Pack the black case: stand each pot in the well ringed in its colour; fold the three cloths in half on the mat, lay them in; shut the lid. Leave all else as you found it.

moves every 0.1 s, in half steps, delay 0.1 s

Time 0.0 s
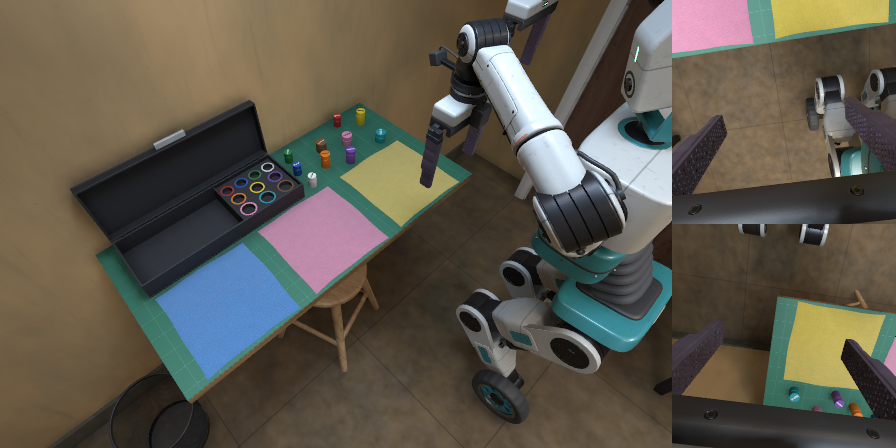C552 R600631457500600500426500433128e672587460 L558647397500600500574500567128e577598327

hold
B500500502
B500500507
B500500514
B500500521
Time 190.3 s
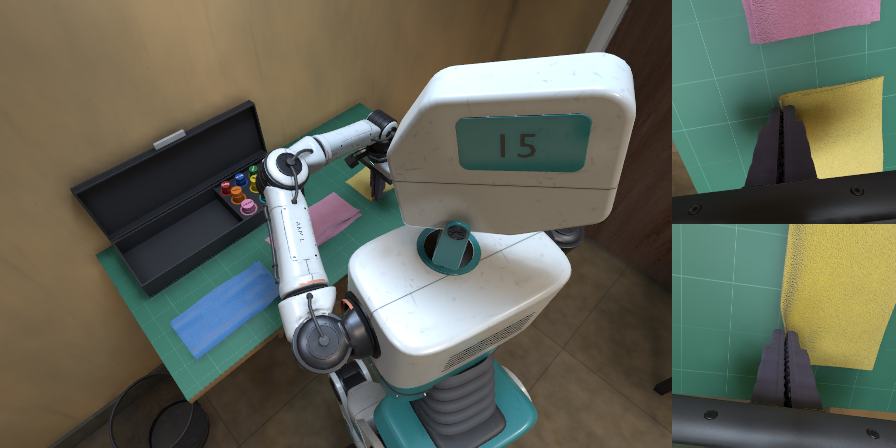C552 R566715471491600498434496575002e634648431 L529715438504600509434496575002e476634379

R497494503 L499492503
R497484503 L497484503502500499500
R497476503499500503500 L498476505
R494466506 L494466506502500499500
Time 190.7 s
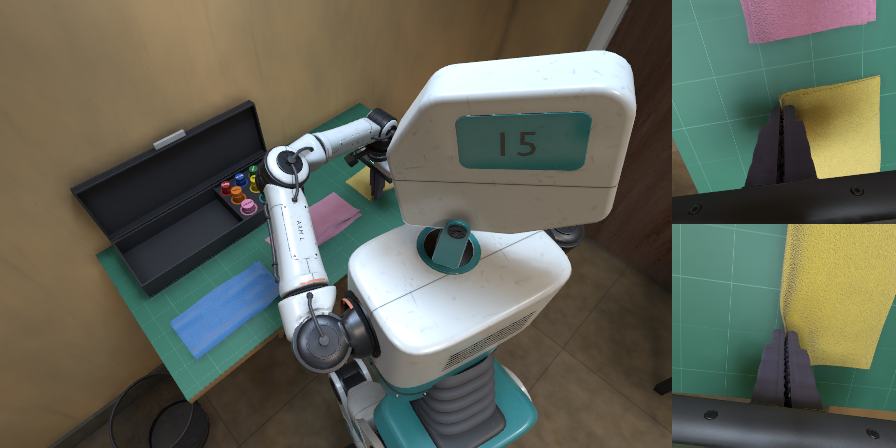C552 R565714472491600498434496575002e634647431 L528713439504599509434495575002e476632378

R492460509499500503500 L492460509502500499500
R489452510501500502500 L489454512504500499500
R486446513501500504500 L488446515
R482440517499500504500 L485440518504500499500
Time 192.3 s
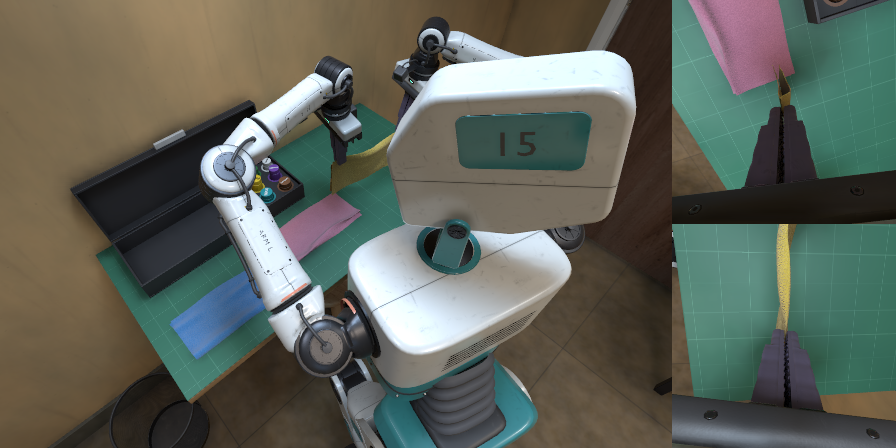C552 R542676460484599503445489583002e620630432 L501676434504598517445488583002e455617361

R457478449503510501500 L447478463501510502500e459494459
R461480454503508501500 L454480465500508500500e464496462
R466482461 L460484469500506500500
R469486471500502500500 L468488475
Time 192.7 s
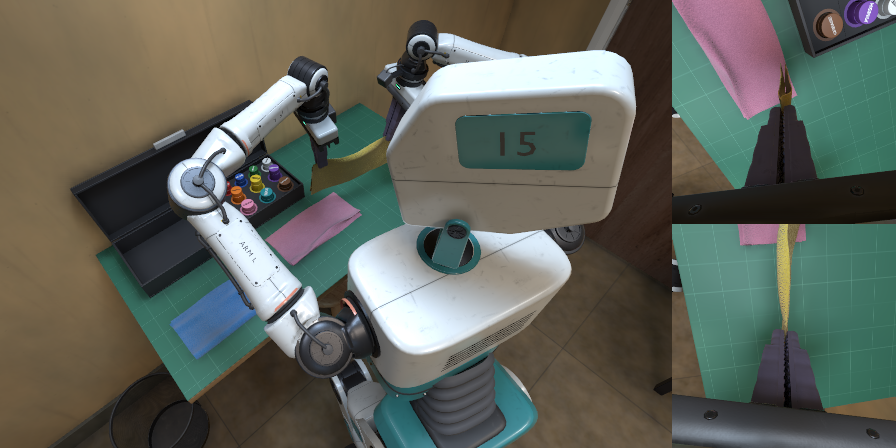C552 R534672451483598506452487587002e615626431 L491671427505598518452487587002e446615352

R475488477500502500500 L474488479501502502500
R482490483501502502500 L482490483
R487494487 L487494487
R494498494 L494498494
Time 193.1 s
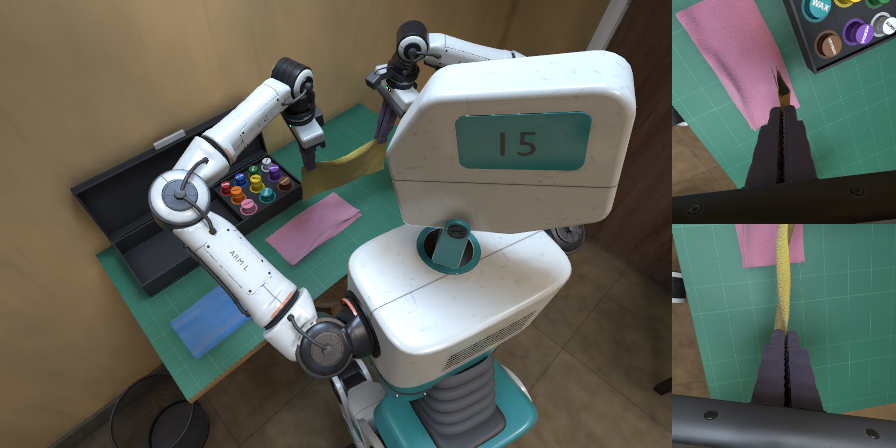C552 R527668444483598506454486588002e610623431 L484668421505598518454486588002e442615346

hold
hold
R500500500 L500500500
B500500501
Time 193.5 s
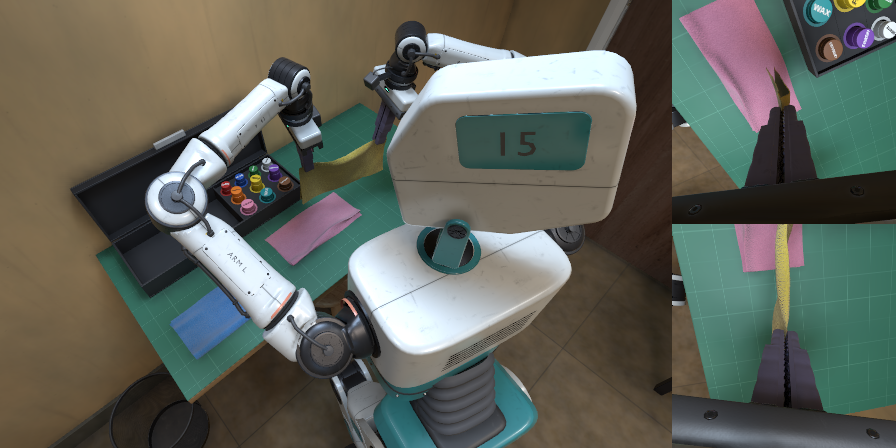C552 R527668443483598506454486588002e610623431 L484668420504598518454486588002e441615346

B501500504
B501500507
B502500511
B502500514
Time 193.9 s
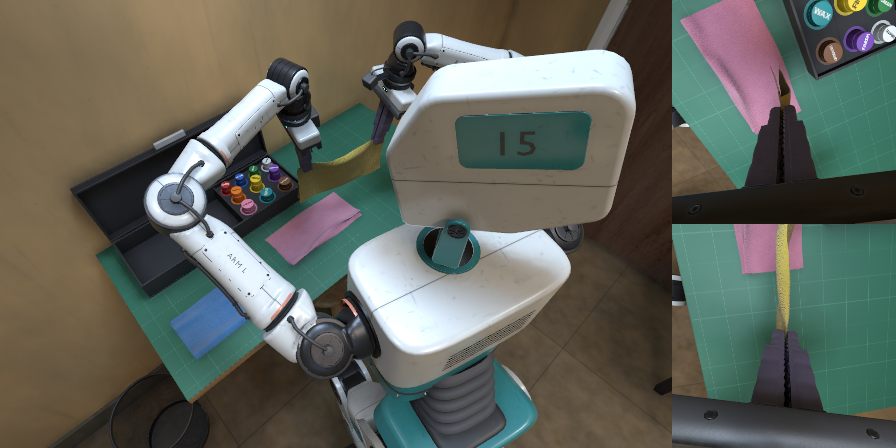C552 R525668443483598506453486587002e609623431 L482668420504598518453486587002e441615345

B502500515
B502500515
B502500514
B502500511
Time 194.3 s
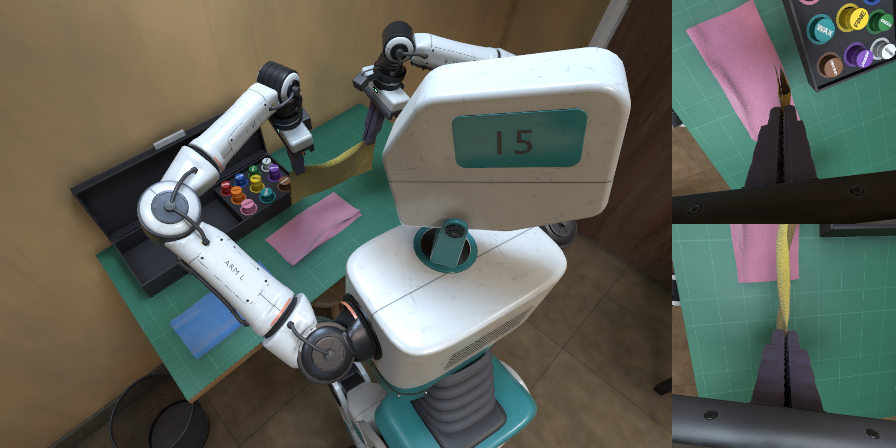C552 R519668442482598505449486585002e603623434 L478668417503598518449486585002e439615340

B502500508
hold
hold
B500500501
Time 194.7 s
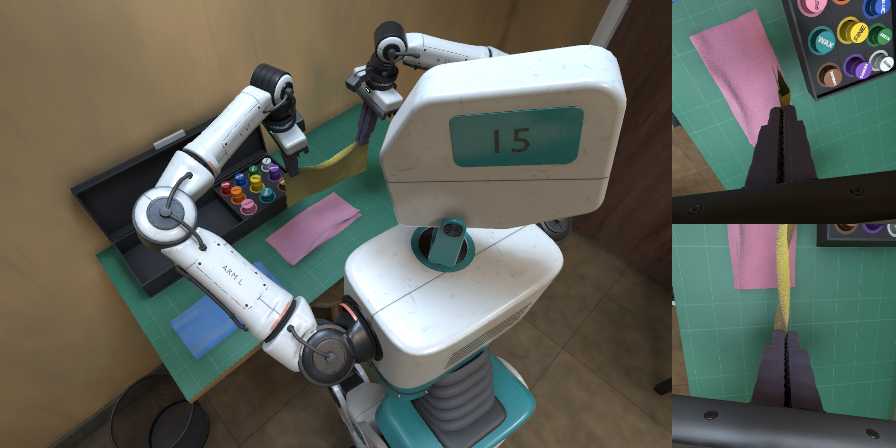C552 R516668442482598505447486584002e600623436 L475668416503598518447486584002e439615338

hold
B500500502
B500500502
B500500503
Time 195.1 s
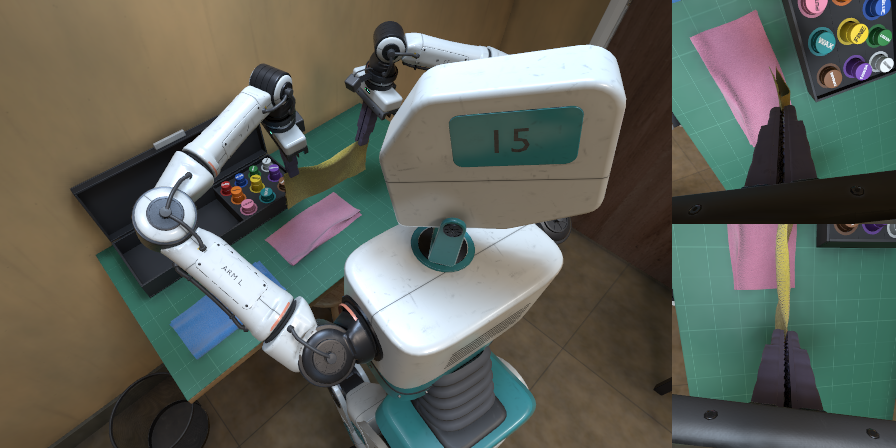C552 R516668442482598505447486583002e600623437 L475668416503598518447486584002e439615338

B501500504
B501500504
B501500505
B501500505
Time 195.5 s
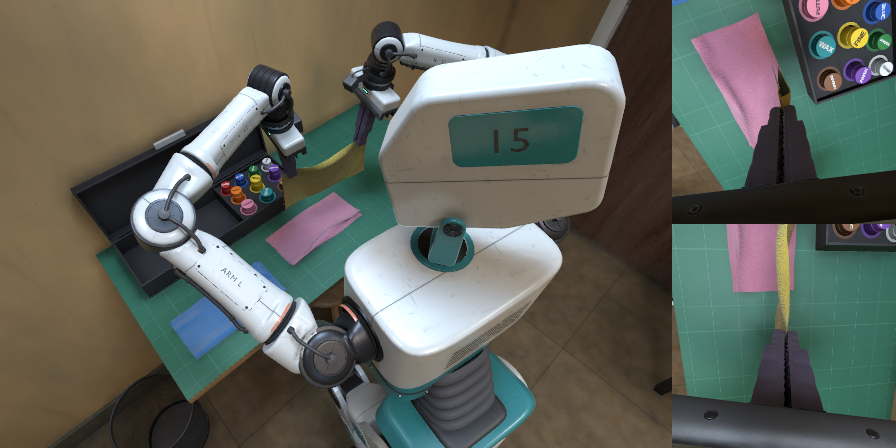C552 R514668442482598505446486583002e598623437 L473668415503598518446486583002e438615337

B501500506
B501500506
B501500506
B501500507
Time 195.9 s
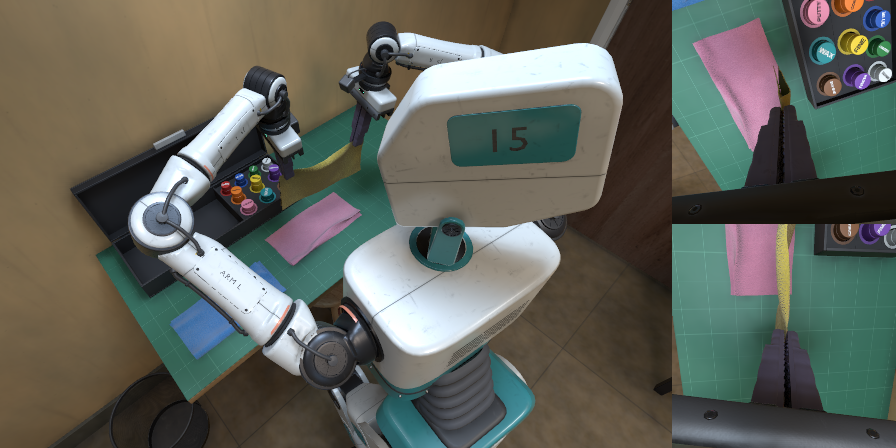C552 R512668442482598504444486582002e596623438 L472668414502598518444486582002e438615335

B501500508
B501500508
B501500508
B501500508
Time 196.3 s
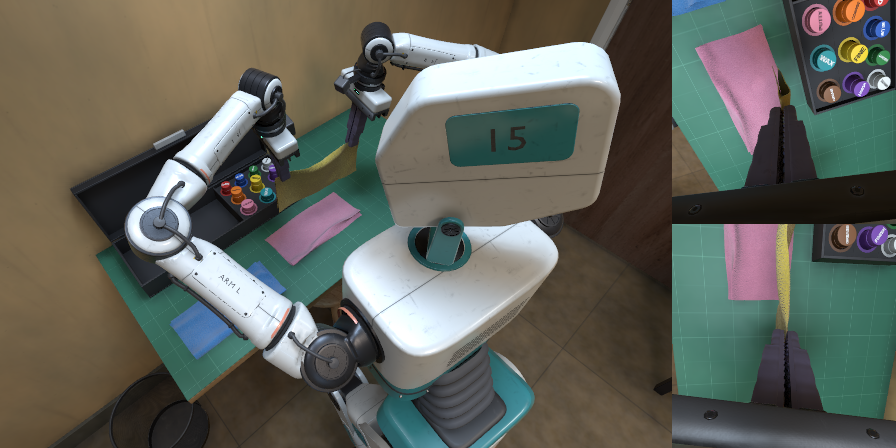C552 R509668441482598504442486581002e593623440 L469668413502598518443486581002e437615333

B501500508
B501500508
B502500509
B502500509
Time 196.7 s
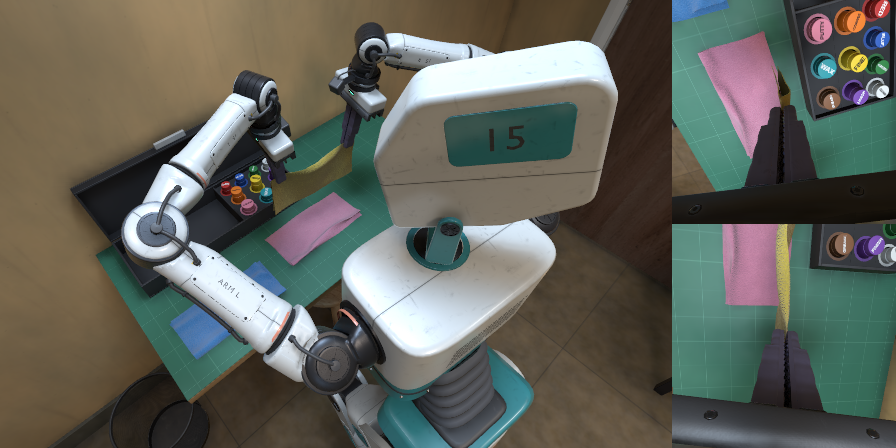C552 R506668440482598504440486579002e590623441 L467668411502598518441486579002e437615330

B501500509
B501500509
B501500509
B500500500
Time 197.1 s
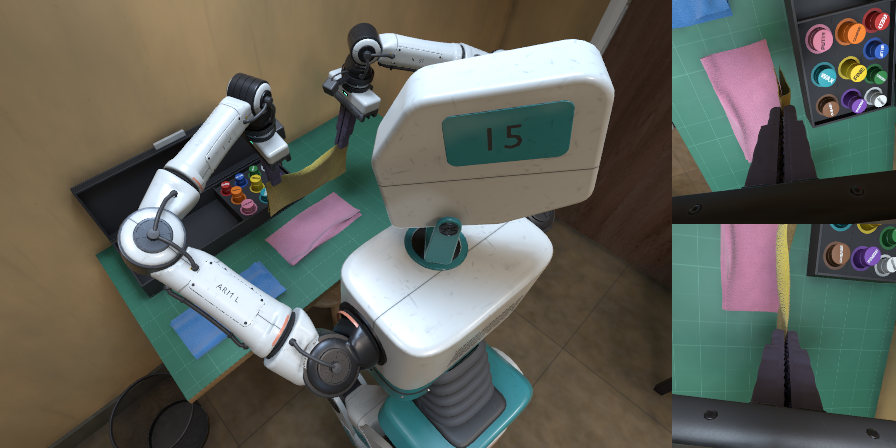C552 R503668439482598503438486577002e587623443 L464668409501598518439486578002e437615328

hold
hold
hold
hold
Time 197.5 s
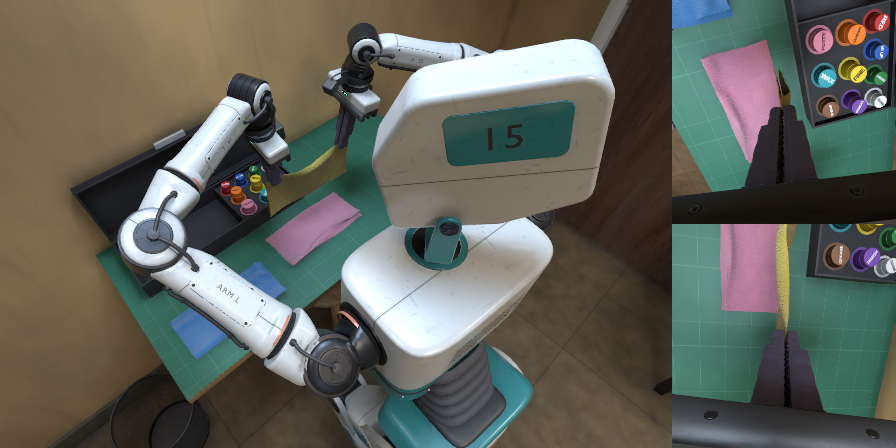C552 R503668439482598503438486578002e587623443 L465668409501598518439486578002e437615328

hold
hold
hold
hold
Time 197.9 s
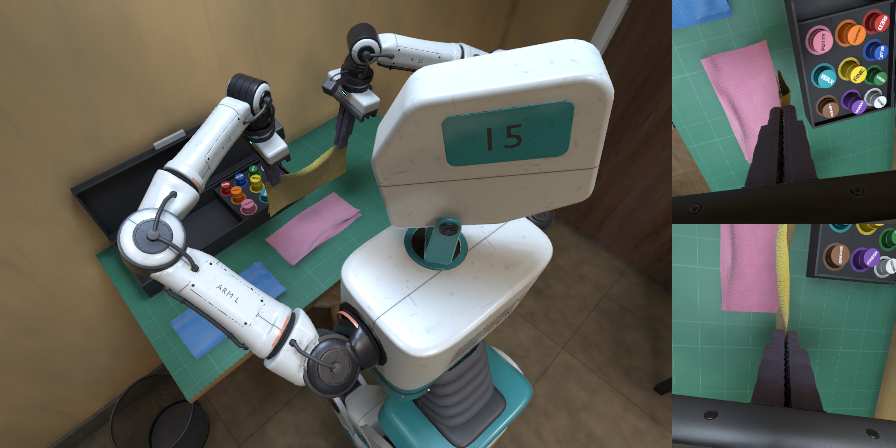C552 R502668439482598503438486577002e587623443 L464668409501598518439486578002e437615328

hold
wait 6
B500500499
B499500495
B499500492
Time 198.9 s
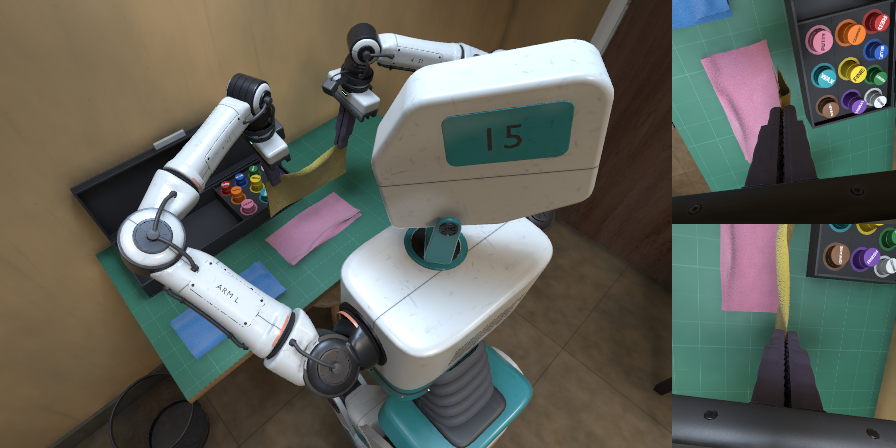C552 R503668440482598503439486578002e587623443 L465668409501598518439486578002e437615328

B499500491
B500500500
hold
R497500499 L497500497
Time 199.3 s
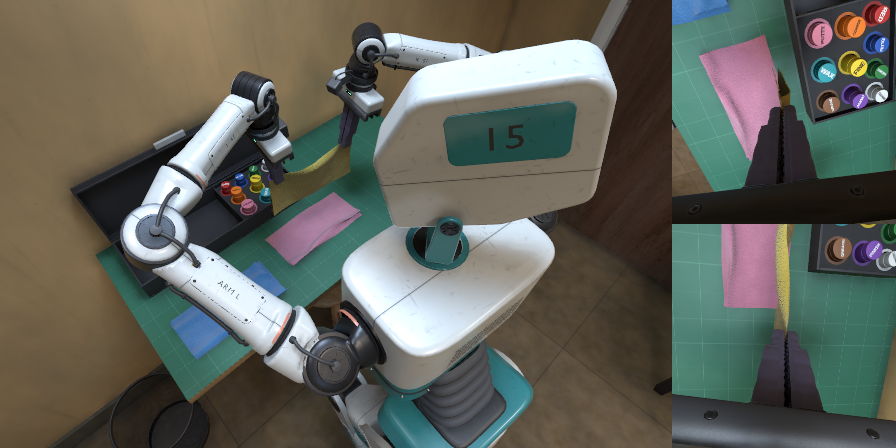C552 R504668440482598503439486578002e589623442 L466668410501598518440486579002e437615330

L499500498
R503500501 L503500501
hold
R500500500
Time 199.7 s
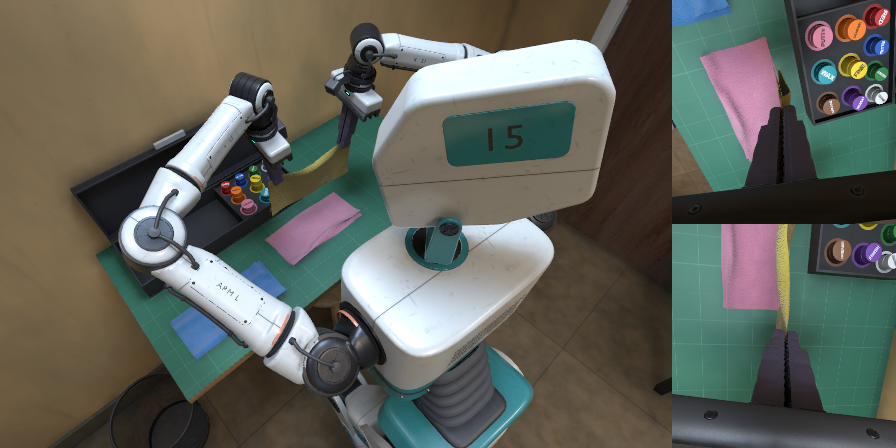C552 R504668440482598503439486578002e588623442 L466668410501598518440486578002e437615329

hold
hold
hold
hold
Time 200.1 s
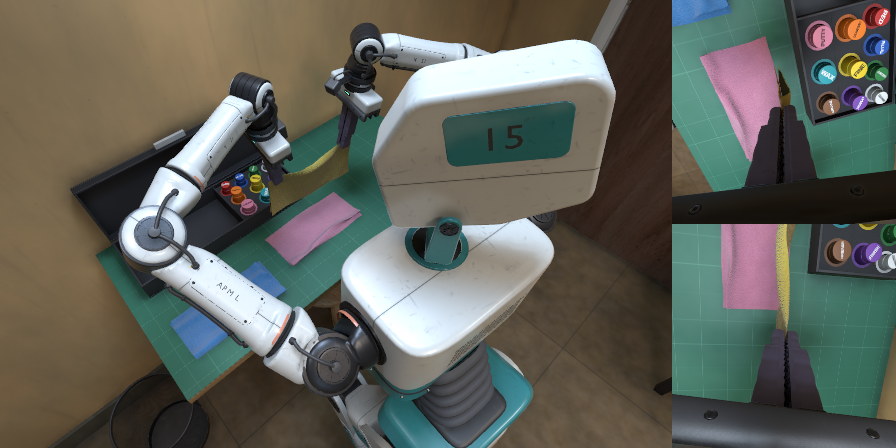C552 R504668440482598503439486578002e588623442 L466668410501598518440486578002e437615329

hold
hold
hold
hold
